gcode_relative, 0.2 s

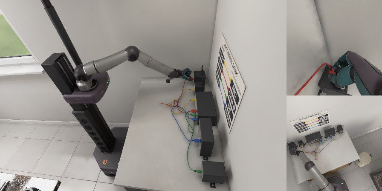R 764 326 47, 72 3 -69, -1 100 3, 5, tips 18 33 124, 15 61 125, 7 45 63, -10 43 56, -22 42 51. Base. Camera 694 -759 911, -24 70 -68, 97 16 -18

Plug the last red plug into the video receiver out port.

G91 G1 X3.7 Y0.4 Z-0.9 A0.0 B0.0 C0.0 S0.0
M100 (thumb) 1.5 -0.1 -0.2
